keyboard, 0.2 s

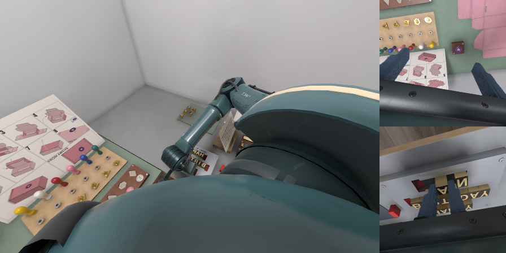R -16 552 242, 15 95 29, -88 0 48, 19. L -561 194 -31, 0 100 0, -75 0 -66, 110. Base. Head -41 49. Camera 594, 0 75 66, 100 0 0

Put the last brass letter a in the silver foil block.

R> a2 f4 s2 i3 l2 x19
